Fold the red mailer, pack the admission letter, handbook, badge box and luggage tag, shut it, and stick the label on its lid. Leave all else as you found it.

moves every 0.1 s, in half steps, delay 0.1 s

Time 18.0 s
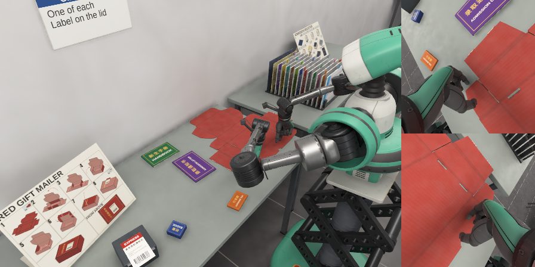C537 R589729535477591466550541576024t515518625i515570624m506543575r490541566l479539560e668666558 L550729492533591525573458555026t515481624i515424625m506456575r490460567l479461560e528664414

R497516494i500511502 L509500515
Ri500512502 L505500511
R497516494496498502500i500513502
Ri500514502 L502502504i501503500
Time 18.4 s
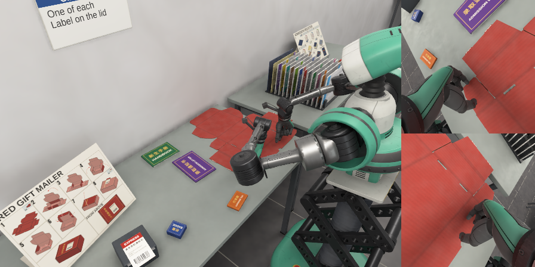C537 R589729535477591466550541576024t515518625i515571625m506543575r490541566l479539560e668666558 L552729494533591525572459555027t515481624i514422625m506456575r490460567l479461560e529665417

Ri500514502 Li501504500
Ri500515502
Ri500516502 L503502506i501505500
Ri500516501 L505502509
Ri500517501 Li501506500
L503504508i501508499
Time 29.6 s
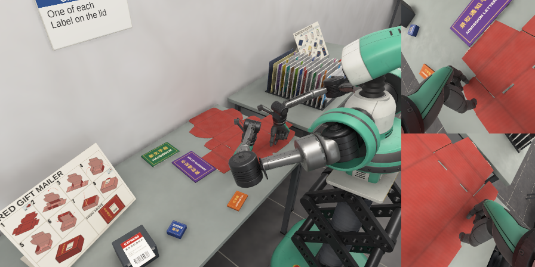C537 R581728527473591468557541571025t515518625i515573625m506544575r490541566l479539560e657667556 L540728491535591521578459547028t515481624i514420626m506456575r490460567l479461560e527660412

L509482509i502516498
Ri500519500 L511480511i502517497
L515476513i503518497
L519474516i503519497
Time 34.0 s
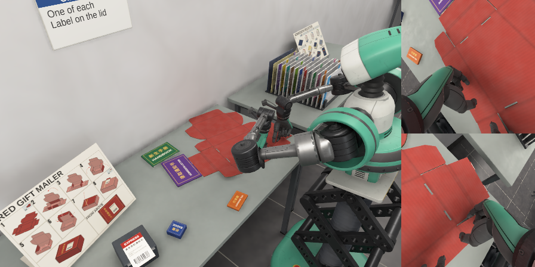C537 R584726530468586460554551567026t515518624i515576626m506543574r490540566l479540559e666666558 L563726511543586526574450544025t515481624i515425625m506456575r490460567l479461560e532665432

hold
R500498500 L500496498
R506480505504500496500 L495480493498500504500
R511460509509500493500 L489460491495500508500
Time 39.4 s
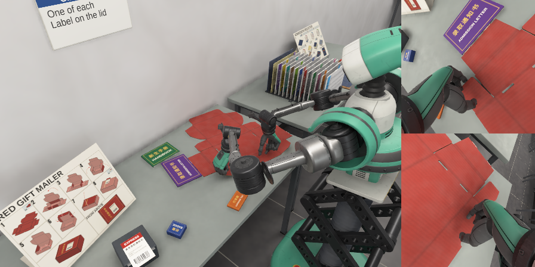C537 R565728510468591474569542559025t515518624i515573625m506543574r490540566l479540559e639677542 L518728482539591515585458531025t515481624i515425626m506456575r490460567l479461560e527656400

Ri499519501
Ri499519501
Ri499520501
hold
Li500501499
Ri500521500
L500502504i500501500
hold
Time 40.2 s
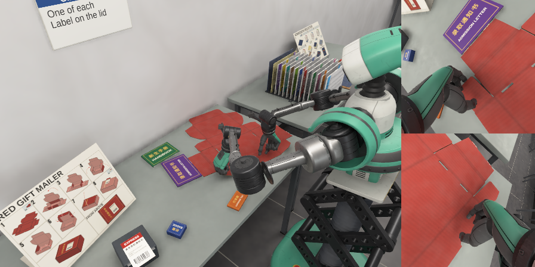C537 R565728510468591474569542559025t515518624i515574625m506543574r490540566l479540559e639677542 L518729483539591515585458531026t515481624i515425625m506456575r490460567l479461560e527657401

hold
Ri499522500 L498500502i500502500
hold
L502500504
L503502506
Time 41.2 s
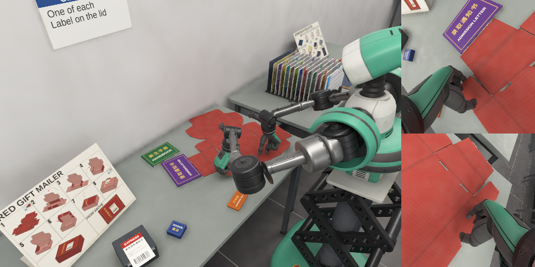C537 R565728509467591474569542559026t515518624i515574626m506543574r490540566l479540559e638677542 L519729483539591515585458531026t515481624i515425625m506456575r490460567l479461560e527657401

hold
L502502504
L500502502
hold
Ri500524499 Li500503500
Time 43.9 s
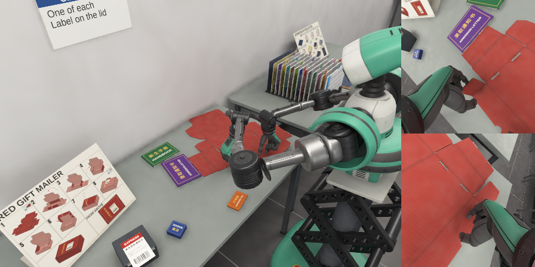C537 R565728509467591474569542559026t515518624i515575625m506543574r490540566l479540559e638677542 L526714487539591515585458531025t515481624i515425625m506456575r490460567l479461560e526654404

R504516502 L444512473e503494472
R523486514 L466510483i500500501
R545454529i499523500 Li500499500
R566444541i499514499e562480546 L500498502
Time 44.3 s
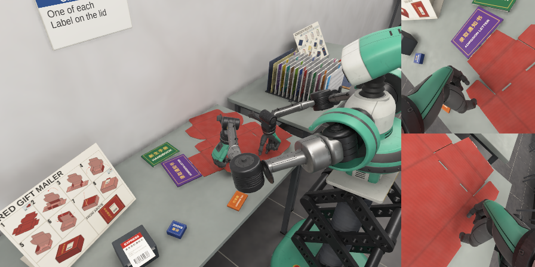C537 R566727510468591474569542559030t515518624i515584626m506543574r490540566l479539559e640677543 L517717482540591515585458531025t515481624i515426625m506457575r490460567l479461560e526652399

R582454546i500486501e578478548 L502498500
R590472549i500479501e592482543
R593482551i501482500e599482538
R593484553
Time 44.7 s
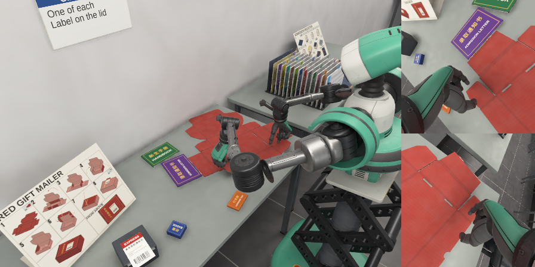C537 R581718519467590473569543558030t515518624i515584626m506543574r490540566l479540559e655673552 L516716482539591514585458531025t515481624i515425625m506456575r490460567l479461560e526652399

R589490553i500497500 L498506500
R567522539 L485526490
R540554520 L473550483
R516562506 L477558486
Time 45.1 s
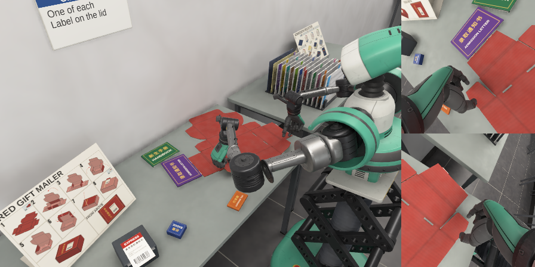C537 R598718529467590473569543558026t515518624i515576626m506543574r490540566l479539559e675670557 L515718482539591514585458531026t515481624i515425625m506456575r490460567l479461560e526653398

R500548500 L494550497
R486528495 L513530507
R477512488 L525512512
R473502483 L529500515
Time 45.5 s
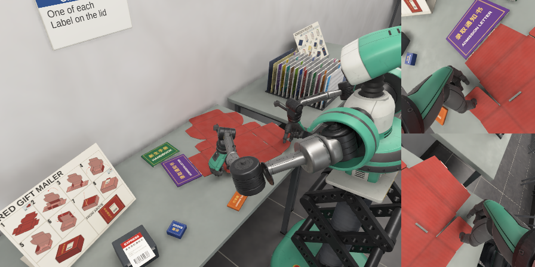C537 R599728530467590472569543558026t515518624i515576626m506543574r490540566l479540559e677672556 L513728480540591514585458531026t515481624i515425625m506456575r490460567l479461560e527656399

R473498483 L527498515
R475494486e472500499 L523494514
R479490488 L521490512
R479478488 L521478512
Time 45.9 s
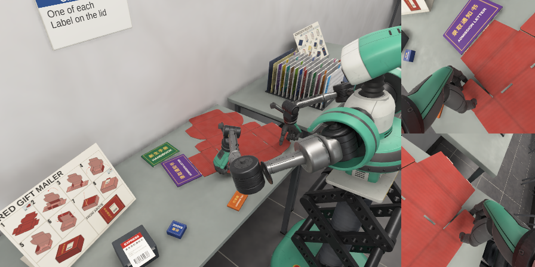C537 R594728526467590472569543558026t515518624i515576626m506543574r490540566l479539559e670674555 L519728483539591514585458531026t515481624i515425625m506456575r490460567l479461560e527657401

R479468486 L525468512
R471460483i500499499 L529460517
R466460481 L532460519
R458466476 L540466524e496490524
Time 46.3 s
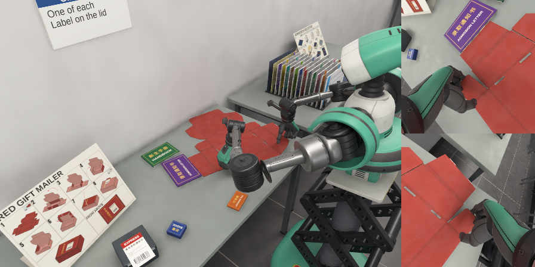C537 R589722524467590473569543558026t515518624i515576626m506543574r490540566l479540559e664674554 L524722486539591514585458531026t515481624i515425625m506456575r490460567l479461560e526656403

R450476473 L549476529
R445490469i500498500 L555490531
R447504469 L555504531i500502500
R453518471498500504500i500498500 L547518529502502496500i500502501
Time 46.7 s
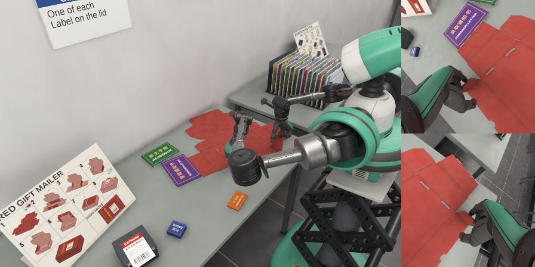C537 R580717518468591473569542558026t515518624i515576625m506543574r490540566l479540559e653674551 L533717492539591514585458531026t515481624i515424625m506456575r490460567l479461560e526655409

R460528476493500507500 L540528524503500490500i500502501
R471534483493500509500 L531534517505500488500
R479534488493500509500 L523534512505500490500i500502500
R487530493495500508500e506508499 L513528507503500492500
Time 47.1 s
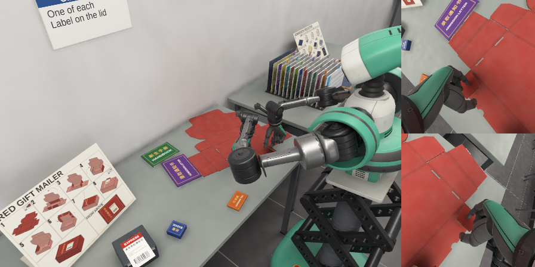C537 R571721513465588470568547557026t515518624i515575625m506543574r490540566l479539559e647676547 L542722497544588516583453530026t515481624i515424626m506456575r490460567l479461560e527659414

R490524495495500506500i501499501e506504501 L510524505503500494500
R494516497497500506500 L506516505502500496500
R498510498 L504510502i499500499
R498508498498500502500
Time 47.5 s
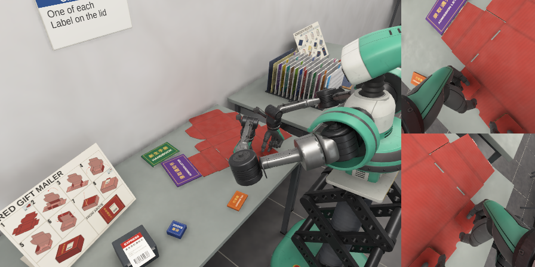C537 R569726512461586467566551555025t515518624i515573625m506543574r490540566l479540559e647677547 L544726498547586518581450529024t515481624i515427626m506457575r490460567l479461560e528662414

R498504500498500500500i500502500 L502506500i500498500
R502488500500500496500i499503500 L496490496498500502500
R510466505505500492500 L491468493495500506500i500497501e492480499
R519442510509500491500i499503500 L481442488495500512500i500497500
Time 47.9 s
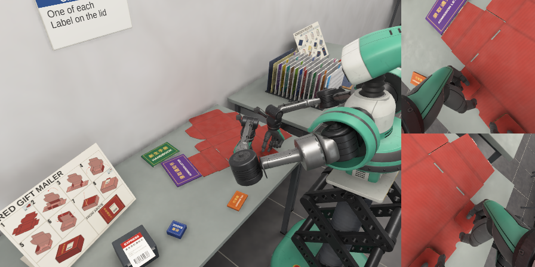C537 R569726512461586467566551555025t515518624i516573625m506543574r490540566l479540559e647677547 L544726498546587517582450530025t515481624i515427625m506456575r490460567l479461560e528662414

R529428515509500489500 L475426484495500514500i500498500
R528426519 L470418481497500510500
R519452516502498496500i500499500 L468422481i500501500
L477450486
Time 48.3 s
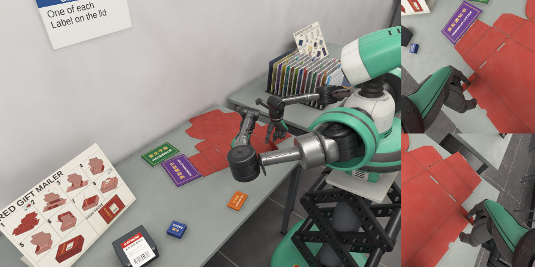C537 R574713515467590472569544558026t515518624i515576625m506543574r490540566l479539559e646673549 L539712495539591515585458531026t515481624i515424625m506456575r490460567l479461560e526655412

R502498500 L490482495
hold
hold
hold
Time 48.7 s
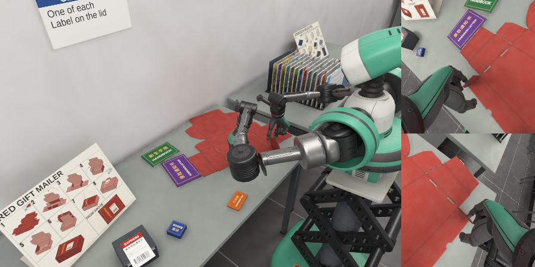C537 R575710516467590472569543558026t515518624i515576625m506543574r490540566l479540559e647672550 L536706493539591515585458531026t515481624i515425625m506456575r490460567l479461560e525653410

R500500500
L500498498
L502498496
hold
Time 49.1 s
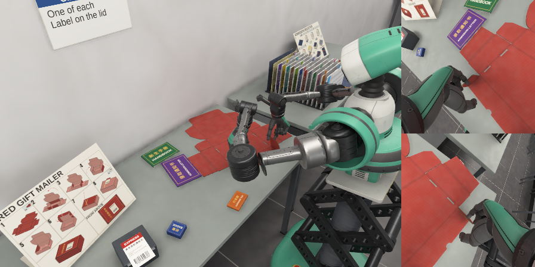C537 R575710516468590472569543558026t515518624i515576625m506543574r490540566l479540559e647672550 L536706493539591515585458531026t515481624i515425625m506456575r490460567l479461560e525653410

hold
L500500500
hold
R499482508e499478510 L479500510
R496448522e498448524 L441498524
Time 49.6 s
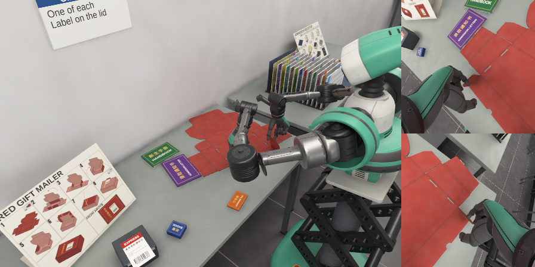C537 R575710516468590472569543558026t515518624i515576625m506543574r490540566l479540559e647672550 L536706493539591515585458531026t515481624i515425625m506456575r490460567l479461560e525653410

R493438552e504424537 L412496536
R488462583e518420540 L402496539
R486486607e527420537 L400496541
R485492615e526434527 L399494543
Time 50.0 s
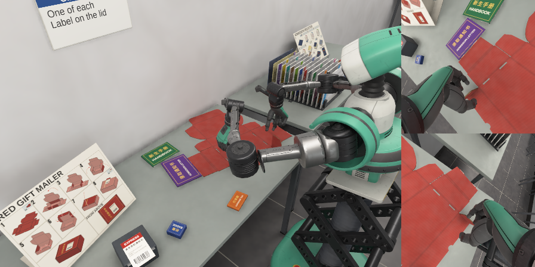C537 R574701526468590472569543559026t515518624i515576625m506543574r490540566l479540559e648659556 L521706499540591514585458531026t515481624i515425625m506456575r490460567l479461560e525652415

R487492615e521460516 L402496541500500502500
R487494613e513478507 L403500543
R490496587 L411512550
R494498546502502500500 L418524560
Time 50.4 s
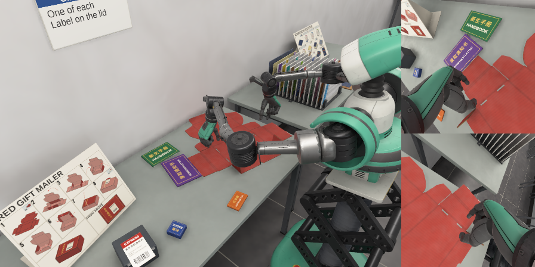C537 R570700549468590472569543559026t515518624i515576625m506543574r490540566l479540559e652650560 L501705507540590514585457531026t515481624i515425625m506456575r490460567l479461560e526650426

L438530556
L460524540
L473518528
L478516522
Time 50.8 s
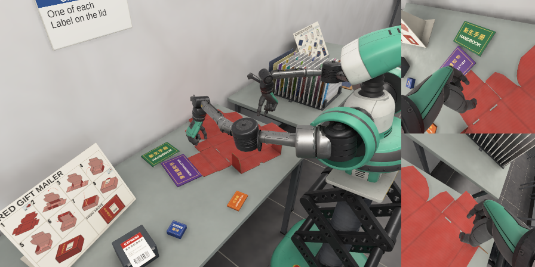C537 R570700555468591473569542558026t515518624i515576625m506543574r490540566l479540559e652649560 L487711518541590514585457531026t515481624i515425625m506456575r490460567l479461560e533650445

L480516522
L484512521
L493506513e558486570
R502498500 L498502504
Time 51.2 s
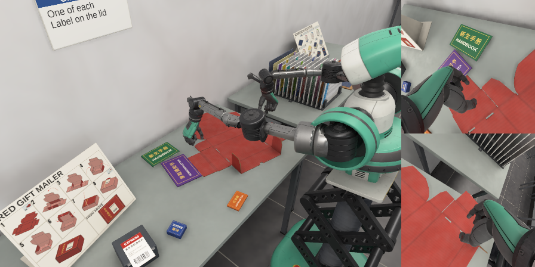C537 R570700555468591473569542558026t515518624i515576625m506543574r490540566l479540559e652649560 L483714522540590515585457531026t515481624i515425625m506456575r490460567l479461560e543648460

hold
L498498500500500502500
hold
hold
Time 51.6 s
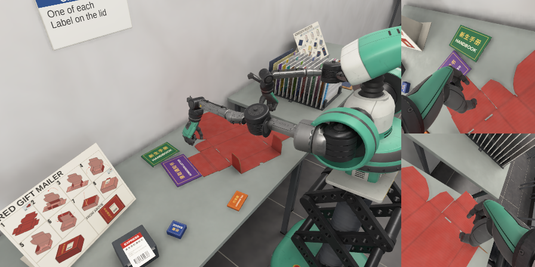C537 R570700555468591473569542558026t515518624i515576625m506543574r490540566l479540559e652649560 L483715522540591514585458531026t515481624i515425625m506456575r490460567l479461560e546648464

hold
hold
hold
L500500500500512504500e464510458
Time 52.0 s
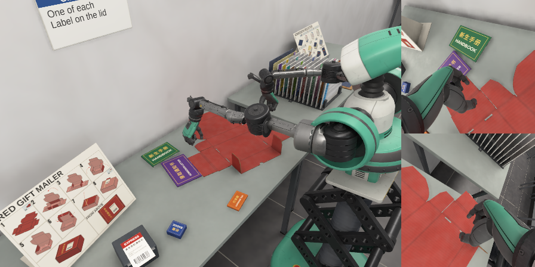C537 R570700555468591473569542558026t515518624i515576625m506543574r490540566l479540559e652649560 L483715523539591514585458531026t515481624i515425625m506456575r490460567l479461560e546648464

L500502500499524508500
L501506494499532508500
L500504496501534510500
L500502496499534510500
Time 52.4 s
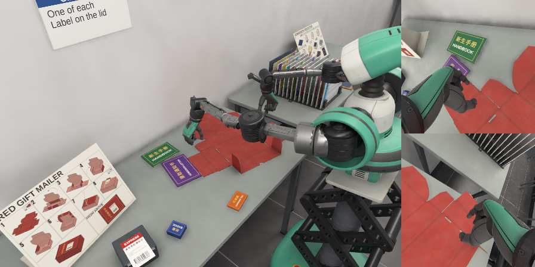C537 R570700555468591473569542558026t515518624i515576625m506543574r490540566l479540559e652649560 L483715522537593509591462519026t515481624i515425625m506456575r490460567l479461560e539650455

L500502498499536510500
L500502498501536510500
L500502496501534510500
L498508496499532510500
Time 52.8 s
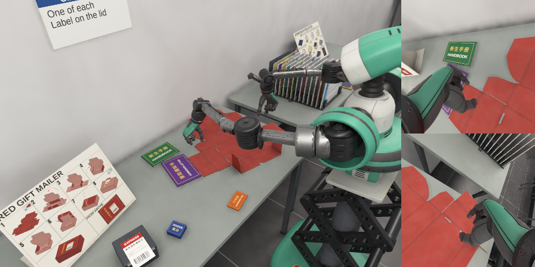C537 R570700555468591473569542558026t515518624i515576625m506543574r490540566l479540559e652649560 L483716522531595500595469495026t515481624i515425625m506456575r490460567l479461560e534652447

L500516498499532510500
L500534498499522506500
R500500500 L500554500
L500556500
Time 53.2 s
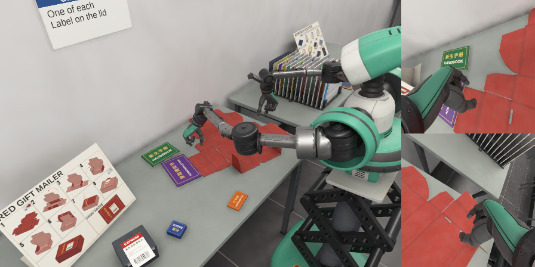C537 R570700555468591473569542558026t515518624i515576625m506543574r490540566l479540559e652649560 L482719521523597494594476475026t515481624i515425625m506456575r490460567l479461560e532654442

L500542502e509510509
L500526500e505504507
L500518500
L502512500
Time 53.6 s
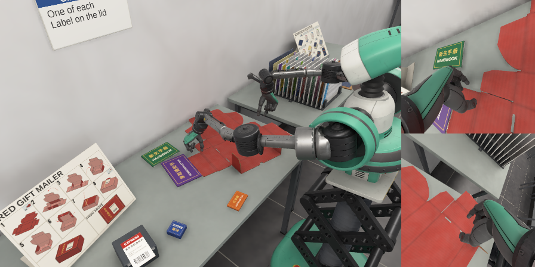C537 R570700555468591473569542558026t515518624i515576625m506543574r490540566l479540559e652649560 L482729521524597494594475475026t515481624i515425625m506456575r490460567l479461560e534657444

L500506500
hold
hold
hold
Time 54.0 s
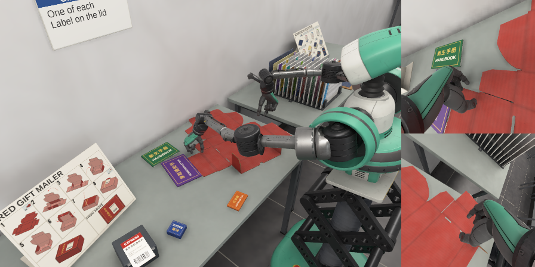C537 R570700555468591473569542558026t515518624i515576625m506543574r490540566l479540559e652649560 L482731521524597494594475475026t515481624i515425625m506456575r490460567l479461560e535658445

hold
hold
L498498498
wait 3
L500502500
L500504500
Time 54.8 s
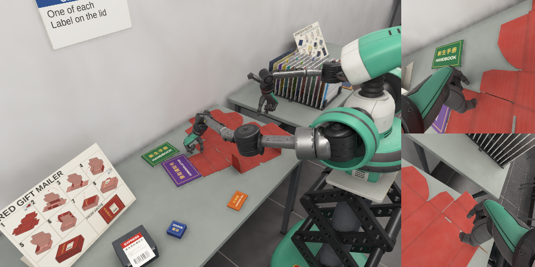C537 R570700555468591473569542558026t515518624i515576625m506543574r490540566l479540559e652649560 L482730521524597494594475475026t515481624i515425625m506456575r490460567l479461560e535658445

hold
hold
L509504487
L518504476
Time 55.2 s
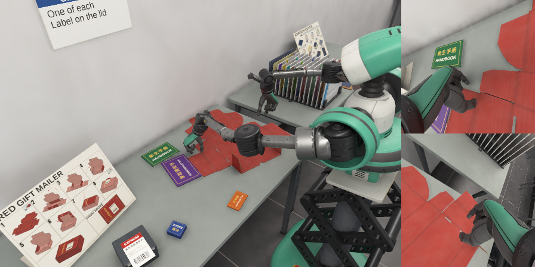C537 R570700555468591473569542558026t515518624i515576625m506543574r490540566l479540559e652649560 L482731521524597494594476475025t515481624i515425625m506456575r490460567l479461560e535658445

L521504468
L521504470
L521504470
L523504470
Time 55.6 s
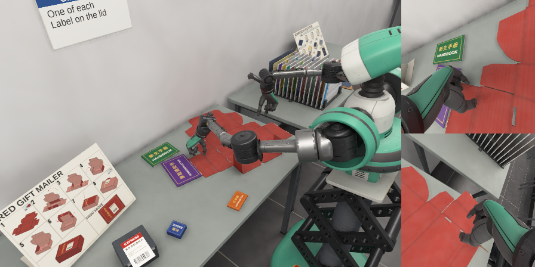C537 R570700555468591473569542558026t515518624i515576625m506543574r490540566l479540559e652649560 L486731515523597494594477475025t515481624i515425625m506456575r490460567l479461560e531658436

L523504468
L521504468
L521506468i500500501
L523506470
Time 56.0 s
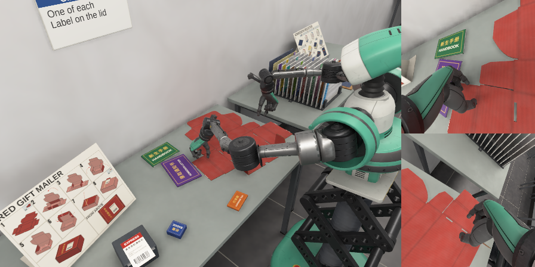C537 R570700555468591473569542558026t515518624i515576625m506543574r490540566l479540559e652649560 L490730509523597494594477475025t515481624i515425625m506456575r490460567l479461560e528658428

L523506470
L521508470e495496469
L514508479i499501500e496494480
L507508489
